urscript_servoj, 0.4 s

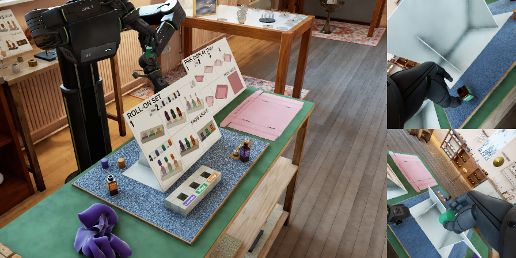R joints 117 28 -92 79 96 -70 25, 595 -60 1253, 1 0 -100, 87 50 1, 18, tips 12 24 104, 20 55 105, 5 54 105, -9 36 47, -18 35 42. L joints 108 17 -125 102 59 -57 100, 550 28 973, 0 0 -100, -100 1 0, 27, tips 13 -12 105, 12 -67 106, 5 -37 62, -8 -34 56, -18 -33 50. Torso joints 762. Base. Camera 1598 -846 1678, -60 61 -52, 71 70 0
servoj([2.0345, 0.4886, -1.6039, 1.3872, 1.6754, -1.2256, 0.4338]) # right
rq_move(197) # right
set_thumb([0.012, 0.024, 0.104]) # right
set_index([0.020, 0.055, 0.105]) # right
set_middle([0.005, 0.054, 0.105]) # right
set_ring([-0.009, 0.036, 0.047]) # right
set_little([-0.018, 0.035, 0.042]) # right
servoj([1.8843, 0.3005, -2.1829, 1.7819, 1.0223, -0.9937, 1.7461]) # left
rq_move(169) # left
set_thumb([0.013, -0.012, 0.105]) # left
set_index([0.012, -0.067, 0.106]) # left
set_middle([0.005, -0.037, 0.062]) # left
set_ring([-0.008, -0.034, 0.056]) # left
set_little([-0.018, -0.033, 0.050]) # left
set_torso([0.762])
set_base([0.000, 0.000, 0.0000])

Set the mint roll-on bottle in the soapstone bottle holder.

rq_move(244) # right
set_thumb([0.013, 0.037, 0.100]) # right
set_index([0.019, 0.047, 0.103]) # right
set_middle([0.005, 0.049, 0.103]) # right
servoj([1.8233, 0.2867, -2.1975, 1.7494, 0.9620, -0.9804, 1.7744]) # left
set_thumb([0.012, -0.012, 0.105]) # left
set_index([0.013, -0.067, 0.106]) # left
set_middle([0.005, -0.037, 0.063]) # left
set_ring([-0.008, -0.033, 0.056]) # left
set_little([-0.018, -0.032, 0.050]) # left
